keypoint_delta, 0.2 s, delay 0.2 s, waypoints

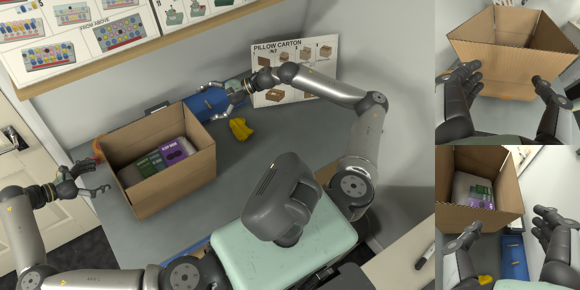R -28 947 815, -87 49 -7, -38 -57 73, 89, tips 0 -54 145, 23 53 146, 0 53 147, -23 53 146. L -404 1032 559, 74 37 56, 60 -1 -80, 89, tips 0 54 145, 23 -53 147, 0 -53 146, -23 -53 147. Camera 1258, 0 83 56, 100 -1 0

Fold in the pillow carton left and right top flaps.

R504583528517428406500533450t500500500i500501500m500501500r500501500 L500500501502501496496500503t500500500i500499500m500500500r500500500
